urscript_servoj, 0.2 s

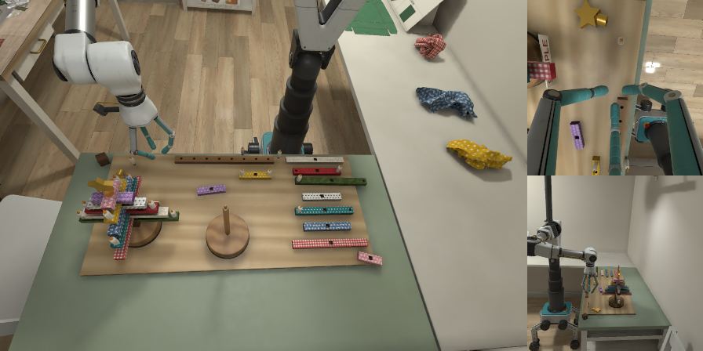R joints 107 97 -116 106 -95 80 36, 354 -497 93, 0 1 -100, -90 44 0, 25, tips 0 -19 199, 17 10 200, -17 9 199. Torso joints 379. Base. Camera 823 -270 740, -51 11 -85, 6 99 9
servoj([1.8725, 1.6900, -2.0322, 1.8507, -1.6526, 1.4006, 0.6322])
rq_move(218)
set_thumb([0.000, -0.019, 0.199])
set_index([0.017, 0.010, 0.200])
set_middle([-0.017, 0.009, 0.199])
set_torso([0.379])
set_base([0.000, 0.000, 0.0000])

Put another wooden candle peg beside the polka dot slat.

servoj([1.8829, 1.7326, -2.0455, 1.7029, -1.6487, 1.3865, 0.4462])
set_index([0.016, 0.010, 0.200])
set_middle([-0.017, 0.010, 0.199])
set_base([0.000, 0.000, -0.0002])
